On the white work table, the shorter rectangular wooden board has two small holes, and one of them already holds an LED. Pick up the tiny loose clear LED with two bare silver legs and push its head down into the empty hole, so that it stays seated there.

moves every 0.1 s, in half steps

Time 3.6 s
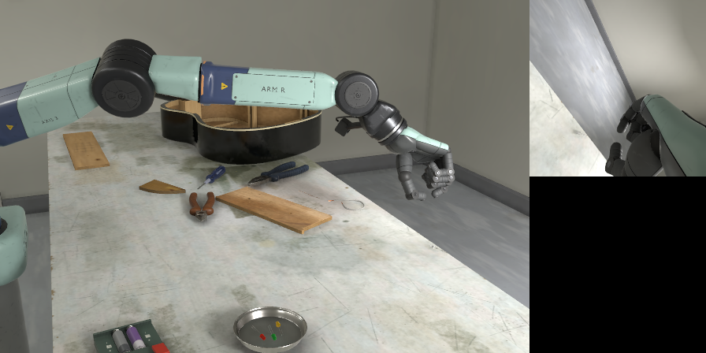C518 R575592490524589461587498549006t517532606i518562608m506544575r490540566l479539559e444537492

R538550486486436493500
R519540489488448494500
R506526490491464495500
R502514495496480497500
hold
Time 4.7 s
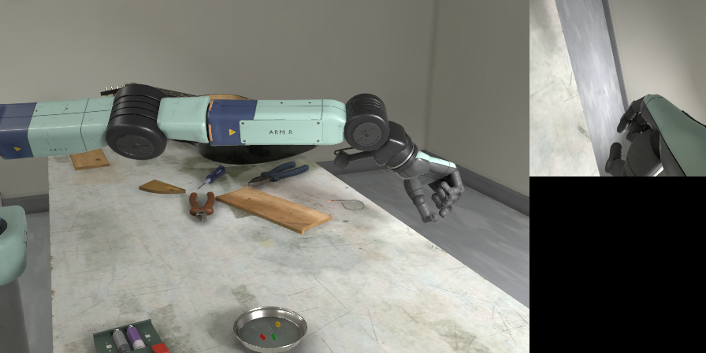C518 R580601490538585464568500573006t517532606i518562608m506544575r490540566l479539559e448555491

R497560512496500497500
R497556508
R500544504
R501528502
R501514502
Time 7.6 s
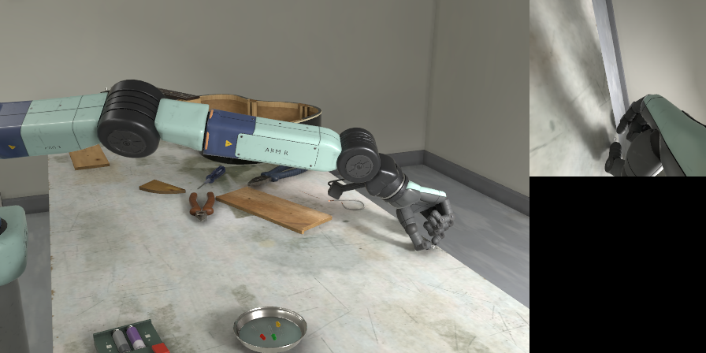C518 R578615492540584463568500573003t518534607i518560608m506543574r490540566l479539559e447553486

R498504501i501494500
Rt500502500i501495500
Ri501495500
Rt500499500i500495500
Rt500500499i500498499m500500499r500500499l500501500
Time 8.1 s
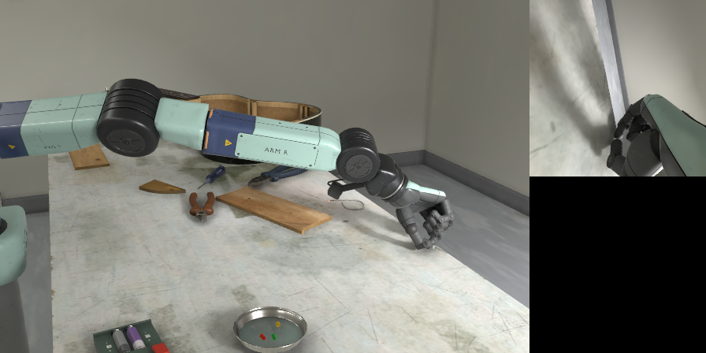C518 R578615492540584463568500573000t518536607i519552608m506543574r490540566l479539559e447552486

Rt500503498i500497498m500500497r500500497l501501498
R499504498t500504498i500497498m500500497
R500504500m500500497r500500497l501500497
Rm500500497r500500497
Rm500500497r500500497l500500498
Rm500500497r500500497l500500498
hold
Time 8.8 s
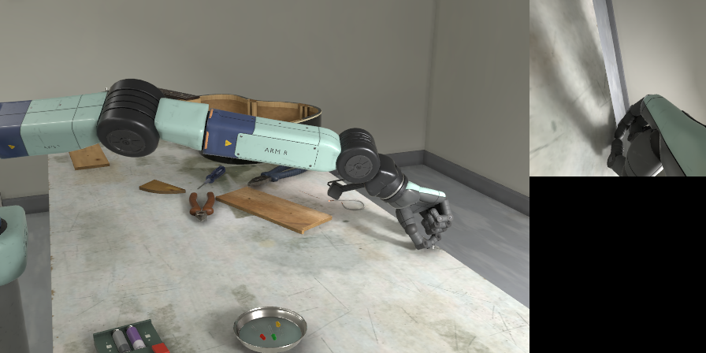C518 R578615492540584463568500573000t517537606i519552607m506544568r490540560l479540554e447552486

Rm500500497r500501498l500501498
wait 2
R500498500m500501499r499501499l500501499
R500492500500502500500
R495480503500518500500
R488468503500538500500t500502499i500498500r500501500
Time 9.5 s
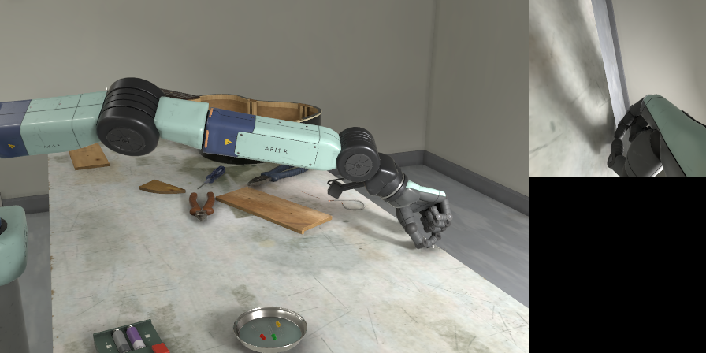C518 R578614492539584462570500571000t517537606i519552607m507545565r490541557l478541552e447551486

R475462503500552500500m500499501r500500501l501499501
R462462500500560500500m500499502r500500502l501499502
R448466498500562500500t500502499i500498499m500500502
R437470497500564500500m500500502r500500501
R425476496497564499500t501503499m500500501
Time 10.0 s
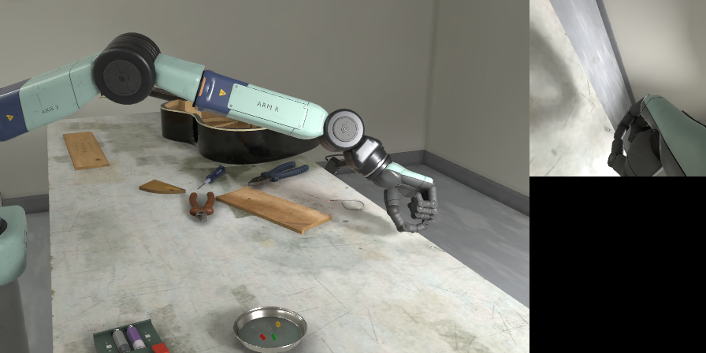C518 R569608492521584450592500540000t517538605i519550607m507544567r490541560l479540554e444532500

R417480493497564499500i501497499m500500499r500500499
R411484494498564501500t501503499r500501499l500500499
R406490494500564500500t500502500i500498500
R404496494498564501500i500499499m500500501r500500501l501500500
R404502494498564501500l500500501
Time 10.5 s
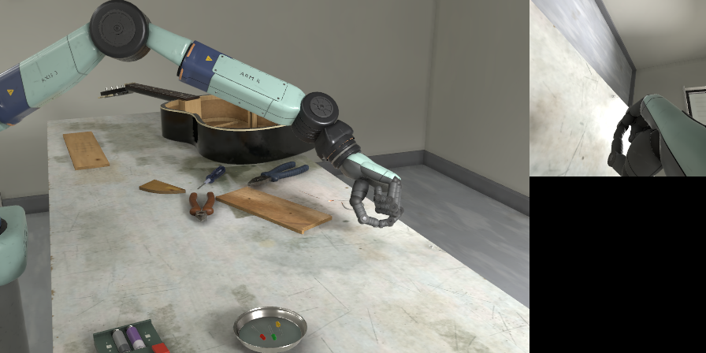C518 R551605491498584446600500497000t517539606i520550608m507544566r490542559l479540553e437520521

R409508495498564501500l500500501
R414514496498564501500i500498499m500500501
R421520498499564503500
R430526498499564503500
R441532497499564503500
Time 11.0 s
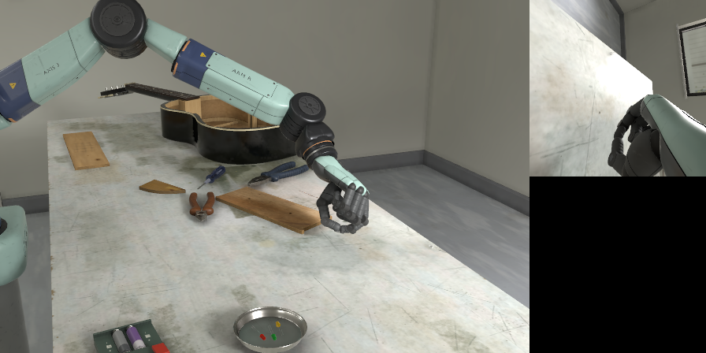C518 R533607489475584452589499454000t517539606i519551607m507544568r490542560l478540554e434520532

R455536499499562503500
R471536500501552502500
R484532499501542502500
R491524500501526502500
R496518502
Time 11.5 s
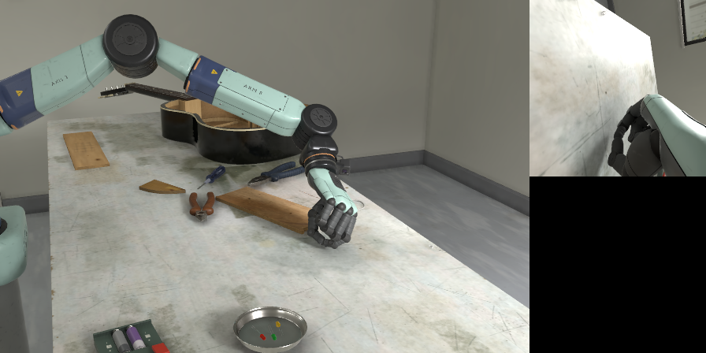C518 R526613489460584463568500427000t517539606i519551607m507544568r490542560l478540554e439529533

R498512501
R500508500
R500506500i500499499
hold
hold
R500496500i500498499
